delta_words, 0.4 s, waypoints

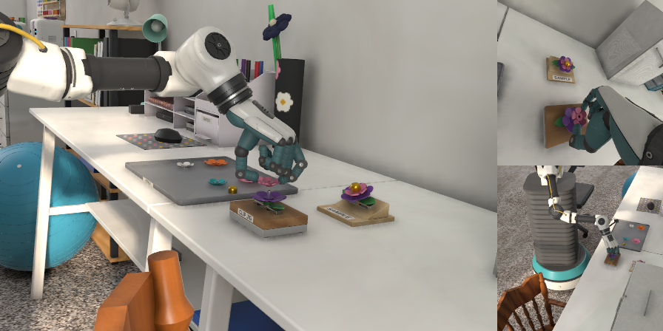R 42 225 882, 0 100 0, 99 0 -14, 17, tips 17 24 107, 17 69 108, 6 44 67, -10 41 60, -21 40 54. Base. Camera 291, 1 22 98, 100 -5 0

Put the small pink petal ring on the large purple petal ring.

R down 4 tipnear 2 ccw 2 tipleft 2 close 15t500502499i501495498m500500501r500500500l500500500 B500500500
